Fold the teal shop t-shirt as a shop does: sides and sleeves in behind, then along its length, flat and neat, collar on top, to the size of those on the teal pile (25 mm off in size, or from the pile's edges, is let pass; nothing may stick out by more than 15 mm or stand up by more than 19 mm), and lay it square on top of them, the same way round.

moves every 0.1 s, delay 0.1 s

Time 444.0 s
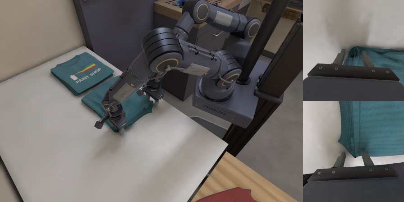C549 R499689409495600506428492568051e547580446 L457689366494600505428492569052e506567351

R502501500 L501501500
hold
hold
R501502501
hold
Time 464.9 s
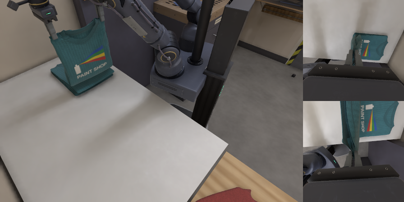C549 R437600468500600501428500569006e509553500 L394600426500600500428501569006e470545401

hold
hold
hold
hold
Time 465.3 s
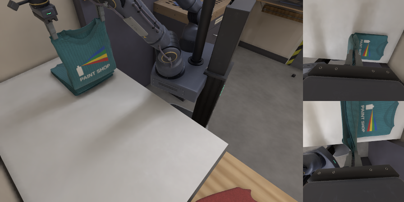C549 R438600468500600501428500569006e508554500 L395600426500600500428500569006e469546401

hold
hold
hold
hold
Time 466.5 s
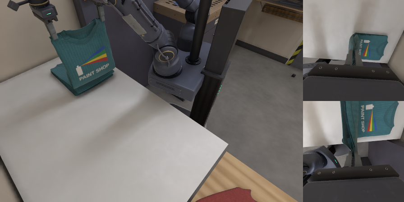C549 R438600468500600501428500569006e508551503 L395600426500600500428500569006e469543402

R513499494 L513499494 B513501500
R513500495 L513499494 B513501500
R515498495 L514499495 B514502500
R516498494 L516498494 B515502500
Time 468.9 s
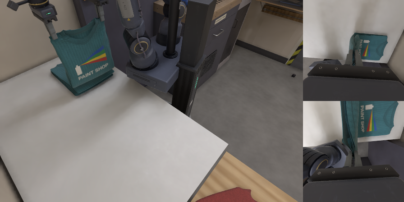C549 R437600469500600501428500569006e496536521 L394600426500600500428500569006e472530420

R504499499
hold
L502499501
hold
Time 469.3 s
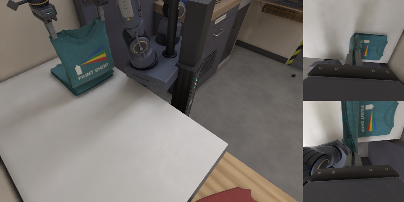C549 R437600469500600501428500569006e495536521 L394600426500600500428500569006e472530421

hold
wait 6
R502500501 L503500499
R501502501 L504502498
R501503502 L505502498
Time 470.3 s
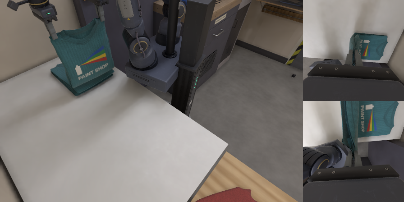C549 R437600469500600501428500569006e495536521 L394600426500600500428501569006e472530421

R501503502 L505502499
R501503502499500500500 L505503499
R501504502 L504504499
R501504502 L504504499
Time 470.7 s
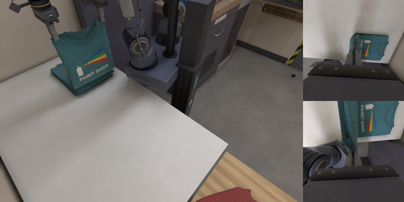C549 R437602469500600500428500569006e495536522 L396602425500600500428500569006e473529422

R500504503499500499500 L503504499499500500500
R500505503 L503505499499500499500
R500506502499500499500 L502505500
R500507501499500499500 L501506501499500499500
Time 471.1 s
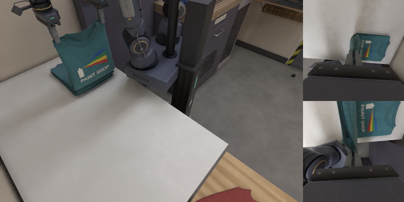C549 R437604470501600499428501569006e494536523 L397604425501600499428501569006e473529422

R500508502498500498500 L501507502498500499500
R500508503497500498500 L499508503497500498500
R499508503497500497500 L498508503497500497500
R499508503497500497500 L498508504497500496500
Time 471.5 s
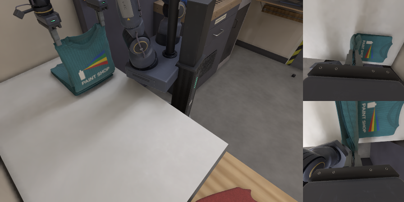C549 R436608471504600496428505569006e493537524 L396608425503600497428505569006e470530421

R498508503496500496500 L497508504496500496500
R497508505496500496500 L495508506496500496500
R494509508496500496500 L492508509496500496500
R491508510495500495500 L490508511495500495500
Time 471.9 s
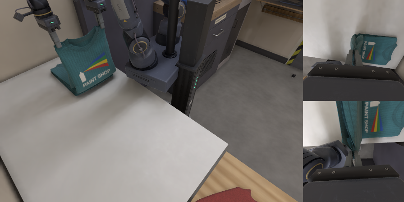C549 R434612472509599491428512569006e489539526 L394612427509599492428512568006e463532418

R488508512495500495500 L488508513494500495500
R487508514495500495500 L486508515495500495500
R487508515495500494500 L485508517495500495500
R485508516495500494500 L484508518495500494500
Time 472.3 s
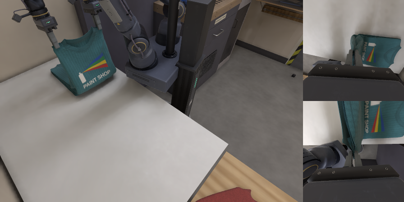C549 R429615477516597484430522567006e484543530 L388615432516597484429522567006e450537416

R484509516495500495500 L483508517495500494500
R486509514495500496500 L485509515495500495500
R488510514496500496500 L487510514495500496500
R489510513496500496506 L488510513496500496500
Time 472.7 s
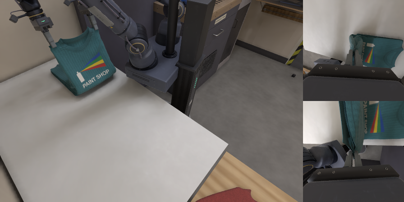C549 R422620484524594477432533565006e476549534 L381620440524594477432533565006e435544419

R489511512496500496500 L488510513496500496500
R488512512496500495500 L488511513496500496500
R489512512496500496500 L488512513496500496500
R489512512496500496500 L488512512496500496500
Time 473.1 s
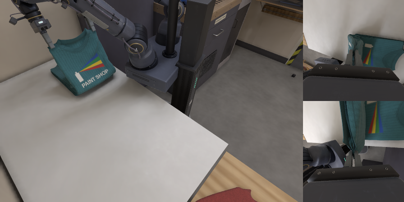C549 R417625489530591472434541563006e470556537 L375624445530591472434541563006e424552424

R490512512496500496500 L489512512496500497500
R490512510497500497500 L490512511497500497500
R490512510498500498500 L490512511497500497500
R490512510498500498500 L490511511497500498500
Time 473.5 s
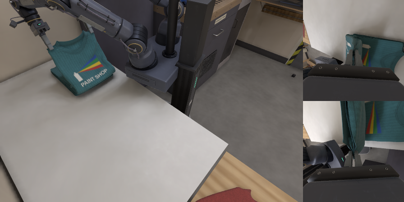C549 R411630494535588467437548561006e464564539 L369630450535588467436548560006e415560431

R491512511498500498500 L490512510498500499506
R491513511 L490512510499500499500
R491513509 L491512510
R492512509 L492512510e489519509
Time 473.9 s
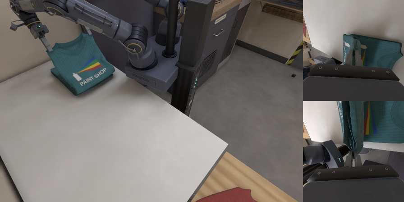C549 R407636498537586464438551559006e460571539 L364636455537586465438551559006e409567437

R492512509 L492513509
R493512509 L493512508
R493513509 L493512509
R494512508 L493511508
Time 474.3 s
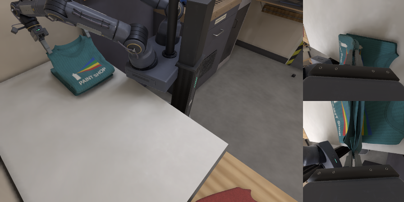C549 R403641502537586464438551559006e457578539 L360642459537586465438551559007e405574441

R494512507 L494511507
R495511507 L494511507500501501500
R495511507501500501500 L494511507
R495511507 L495511507501500501500
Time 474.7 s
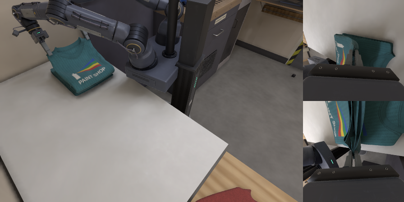C549 R399647505537586465438551559006e454584539 L357647462537586465438551559007e403580445

R496510506 L496510506
R496510506500500501500 L496509505501500501500
R496509505501500501500 L496509505
R497508505501500501500 L497508505501500501500
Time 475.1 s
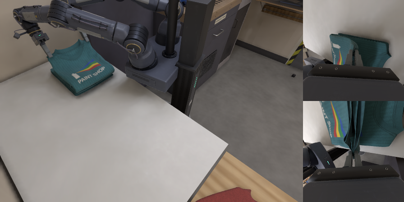C549 R396652508536587465437550560006e453589538 L354652464536587466437550560007e401584448

R498507504 L498507504
L499503503
L501500501500500501500
hold
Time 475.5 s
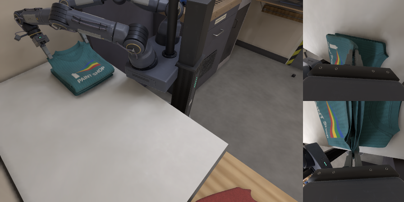C549 R395655509535587466437549560006e452593537 L352655466535587467437549560007e400587450

hold
hold
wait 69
R502500501 L501499501
R500503502501500501500 L500502502
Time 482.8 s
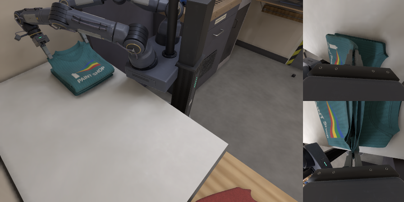C549 R395655509535587466437549560006e452592537 L353655466535588467436548560007e400587450

R498506504 L498506504
R497509504501500501500 L497509505501500501500
R497511505501500501500 L496510505
R497512506501500502500 L495511505501500501500
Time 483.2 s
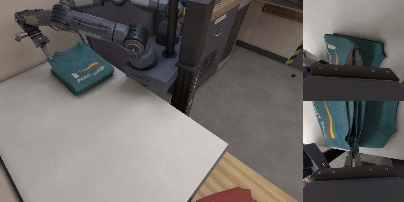C549 R393657511534588467436548561006e451596536 L351657467534588467436548561007e400590452

R496512507501500502500 L495512506501500501500
R495512507502500502500 L495513506502500502500
R496513506502500502500 L495513505502500503500
R496513505502500502500 L495513505502500503500
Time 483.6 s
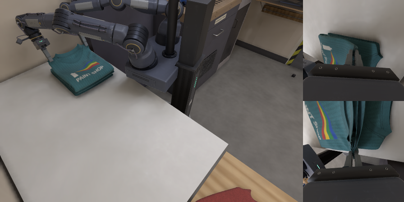C549 R390663513532589469435545562006e450603534 L348663470533589469436545562007e399595455

R497512506502500503500 L496512505502500502500
R498513505503500503500 L496512506502500502500
R498511506503500503500 L497511505502500503500
R498511505503500503500 L497511505502500503500
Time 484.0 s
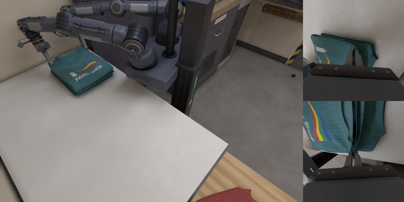C549 R388669515529592472434540563006e450609532 L346669472530591472434541563007e398600457

R498510505502500503500 L497510504503500503500
R499510504502500503500e500500503 L498509504503500503500
R499509504503500503500 L498508504503500504500
R500507504503500504500 L498508504503500504500
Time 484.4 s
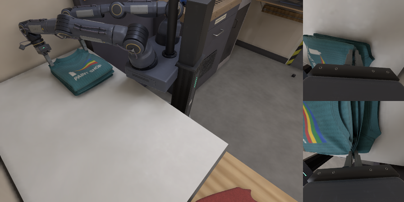C549 R386674517526593475432536565006e450612532 L344674474527593475433536564007e398602457

R500507503503500503500 L499507503503500503500
R500505504502500503500 L500505502503500503500
R501505502502499502500 L500504502
R501502502 L500501501501500502500
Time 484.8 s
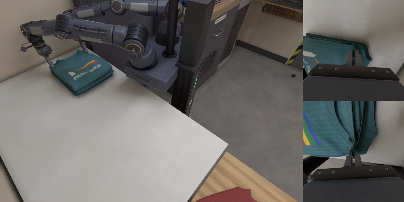C549 R385677519522595479431530566007e450607534 L343677475523595479431531566007e398601454

L501501501501500501506
hold
hold
hold
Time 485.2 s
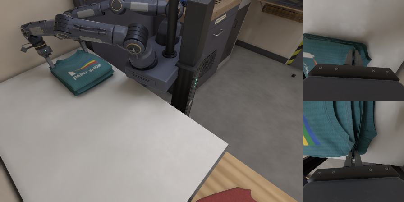C549 R385677519521596480430529566007e450607534 L342678475522596480431529566007e398600453

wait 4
R504501501 L502499501
R505501502500501500500 L503499502
R505501503 L504499503500501501500
R505501503500500500510 L504499504499501500510
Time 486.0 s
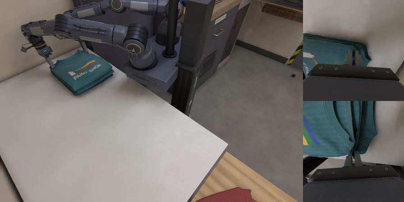C549 R385678519521596480431529566007e450605535 L343678476521596480431529566007e398600453

R504501502500500500505 L503499503499500500505
R503501501500500500513 L502500501500500500513
R502501501 L502500500501500501500
R501499501501500501509 L501500501502500501519
